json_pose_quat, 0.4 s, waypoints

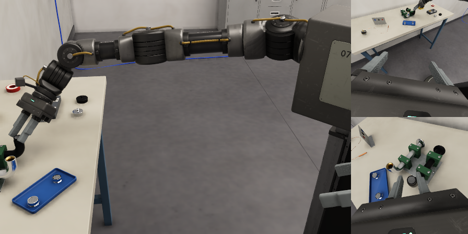R 632 -771 101, 78 1 -63, 1 -100 0, 34. L 512 56 297, 18 -82 -54, -98 -10 -18, 110. Camera 1054 145 717, -67 -53 -52, -63 78 1
{"right": {"position": [0.632, -0.771, 0.101], "rotation": [0.004, -0.902, -0.006, -0.432], "gripper": 0.034}, "left": {"position": [0.512, 0.056, 0.297], "rotation": [0.261, 0.620, -0.620, 0.404], "gripper": 0.110}}

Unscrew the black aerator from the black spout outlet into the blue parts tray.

{"right": {"position": [0.630, -0.773, 0.103], "rotation": [-0.092, -0.882, 0.189, -0.423]}, "left": {"position": [0.511, 0.055, 0.298]}}
